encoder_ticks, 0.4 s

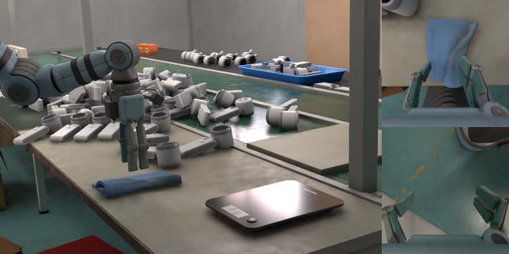R joints 31 24 83 23 -115 -3, 429 -354 848, 0 0 -100, 0 100 0, 120. L joints 25 29 82 28 -108 -139, 405 384 812, 0 0 -100, 70 -71 0, 63. Torso joints 346. Camera 908 -738 1163, -30 93 -23, 95 29 -6
2405,2323,2996,2307,738,2014,120,2329,2381,2986,2366,818,464,63,346

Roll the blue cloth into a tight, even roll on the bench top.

2404,2324,2997,2309,738,2014,120,2300,2349,3045,2346,794,495,80,346
